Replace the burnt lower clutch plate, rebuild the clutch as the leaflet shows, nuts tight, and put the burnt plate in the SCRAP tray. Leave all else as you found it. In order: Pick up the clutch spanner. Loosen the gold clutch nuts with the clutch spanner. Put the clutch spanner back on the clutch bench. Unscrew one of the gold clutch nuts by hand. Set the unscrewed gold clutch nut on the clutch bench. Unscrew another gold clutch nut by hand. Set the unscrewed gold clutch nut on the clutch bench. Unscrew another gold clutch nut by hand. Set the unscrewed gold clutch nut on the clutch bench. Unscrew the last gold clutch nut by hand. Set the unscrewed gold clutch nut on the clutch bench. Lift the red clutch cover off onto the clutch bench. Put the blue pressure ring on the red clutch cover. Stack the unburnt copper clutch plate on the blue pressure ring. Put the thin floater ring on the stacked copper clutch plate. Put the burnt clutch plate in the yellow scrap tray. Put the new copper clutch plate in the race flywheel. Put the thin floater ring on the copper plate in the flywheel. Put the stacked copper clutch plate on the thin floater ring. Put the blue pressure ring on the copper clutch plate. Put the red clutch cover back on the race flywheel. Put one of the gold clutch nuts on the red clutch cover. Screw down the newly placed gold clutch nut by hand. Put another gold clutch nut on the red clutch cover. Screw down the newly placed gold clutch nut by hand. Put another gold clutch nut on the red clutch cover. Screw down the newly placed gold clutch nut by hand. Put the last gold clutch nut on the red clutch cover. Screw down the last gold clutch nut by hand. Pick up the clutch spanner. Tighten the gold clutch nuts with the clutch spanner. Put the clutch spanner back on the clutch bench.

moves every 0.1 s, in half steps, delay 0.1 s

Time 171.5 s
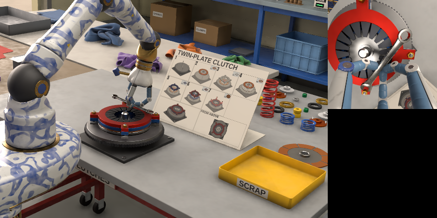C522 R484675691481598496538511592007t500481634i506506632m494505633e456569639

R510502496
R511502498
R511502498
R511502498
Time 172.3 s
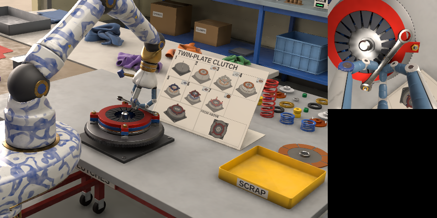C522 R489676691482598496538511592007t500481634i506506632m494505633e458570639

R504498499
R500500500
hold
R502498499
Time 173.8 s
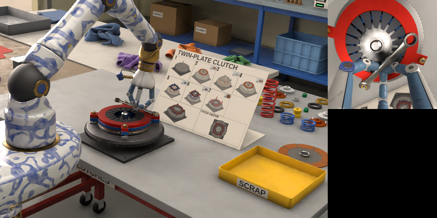C522 R487676687485598491510511599006t500484633i505508632m494506632e458568637

R499500469501462502500
R502498472500462500500
R504500475500466500500
R504500483500478500500
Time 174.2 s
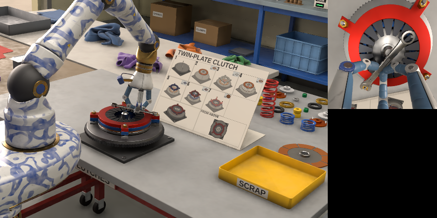C522 R487676681487598487483510598006t500483633i505507632m495506632e458566634

hold
hold
hold
R492496497t500515489i484487485m516487484
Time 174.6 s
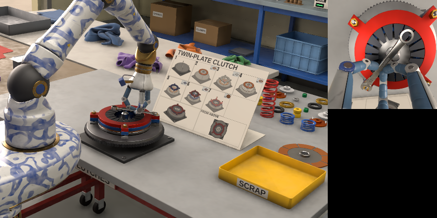C522 R487676679489598486473511596006t500483634i505506632m495505632e458565633

R483492493t500513490i487489487m514488486
R479482492t500512491i488490489m513489488
R489472494500498500500t500512492i490491490m511490489
R516466491502492499500t500511492i490491491m511491490
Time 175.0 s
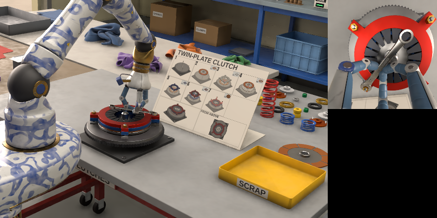C522 R484674678489598486473510596006t500482634i505506632m495505632e457563632

R547466490503484497500t500511493i491492492m510491491
R577478488506472498500
R600496484509464495500t500511494i492493493m509492492
R610504480512460495500
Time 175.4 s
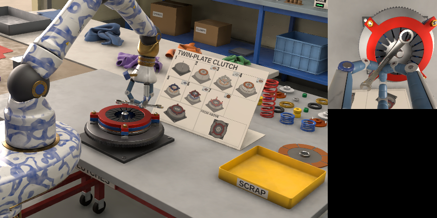C522 R493668676492599487462509592006t500481634i505506632m495505632e458561628

R610504480512460495500
R609504481512460495500t500510493
R609510481512462495500
R597528483511466498500
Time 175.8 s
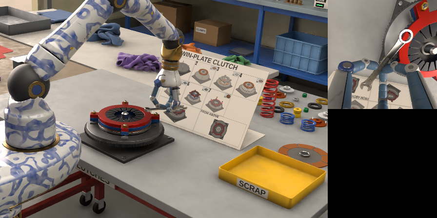C522 R516669671497600493438504578006t500481634i505505632m495505632e469566624

R579552487509472498500m508493493
R547568493506484498500
R519574497503494497500
R503572500
